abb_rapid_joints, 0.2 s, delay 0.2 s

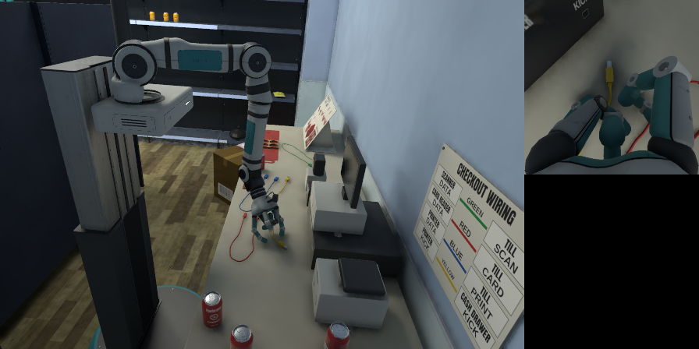R joints -21 82 103 66 -47 150, 511 -9 26, 45 -54 -71, -82 6 -57, 46, tips 0 28 100, 25 -8 108, 25 31 146, 15 -20 67, -37 -12 147. Torso joints 981. Base. Camera 507 -940 760, -5 88 -46, 99 9 5
MoveAbsJ [-20.6,81.6,103.3,66.4,-46.7,150.3], vmax, fine, tool0;
g_MoveTo 46.3;
Set_thumb [0.0,28.4,100.3];
Set_index [25.2,-8.3,108.3];
Set_middle [25.0,30.8,146.5];
Set_ring [15.3,-20.3,67.1];
Set_little [-37.3,-12.0,146.8];
Set_torso [981.2];
Set_base [0.0,0.0,0.0];

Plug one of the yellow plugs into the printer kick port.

MoveAbsJ [-20.1,81.5,104.0,62.9,-47.2,151.5], vmax, fine, tool0;
g_MoveTo 49.2;
Set_thumb [0.0,31.6,90.2];
Set_index [25.4,-8.5,108.7];
Set_middle [24.4,31.6,146.2];
Set_ring [15.4,-20.5,69.4];
Set_little [-37.2,-11.9,146.9];
Set_base [0.0,0.2,0.0];
